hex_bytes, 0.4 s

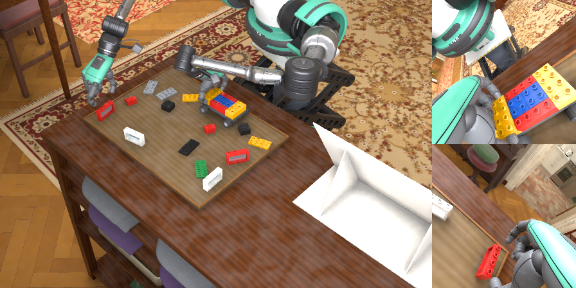R -357 1072 1293, -1 100 -1, -58 -1 -81, 41, tips 16 9 116, 15 85 118, 6 44 75, -10 40 66, -21 39 60. L -18 1094 1324, -2 100 3, -68 1 -74, 39, tips 15 -10 116, 15 -82 115, 6 -45 64, -10 -43 57, -22 -42 51. Base. Camera 1969, -1 70 71, 100 1 0

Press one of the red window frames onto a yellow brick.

80080080080080080092E8008008008008008008008008008008008008008008008077FD87A800800800C068008008008008008008008007EF7FA8017F3800800800800800800
